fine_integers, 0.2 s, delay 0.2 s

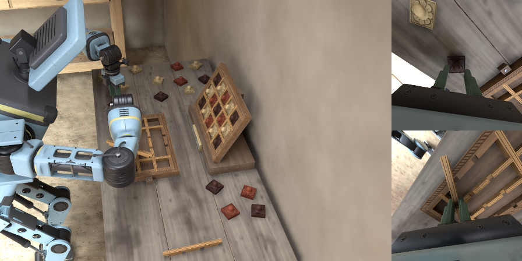R 430 -60 73, 0 -1 -100, 57 82 -1, 11. L 410 304 58, 0 0 -100, 48 -88 0, 36. Base. Camera 385 -1309 1238, 18 73 -66, 98 -22 3
42957,-6000,7279,9286,29979,-127,1115,41030,30380,5806,-30402,-7810,-14,3613,0,0,0

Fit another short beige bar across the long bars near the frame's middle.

45787,-4508,7266,4912,31007,-139,14,41051,30384,5791,-30405,-7811,-12,3613,1,-2,0
